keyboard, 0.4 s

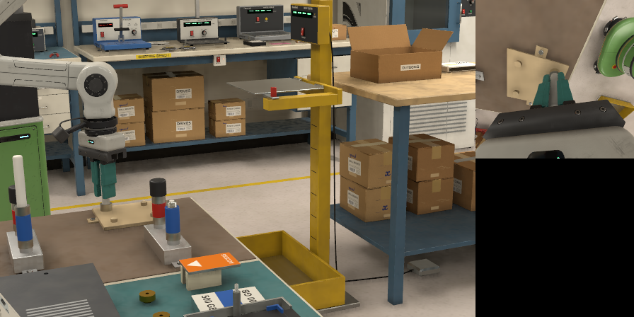R -281 435 1463, 0 100 0, -75 0 67, 15. Base. Camera 1345, 0 25 97, 100 2 0

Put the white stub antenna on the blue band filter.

> d4 r31 s5 q5 x15
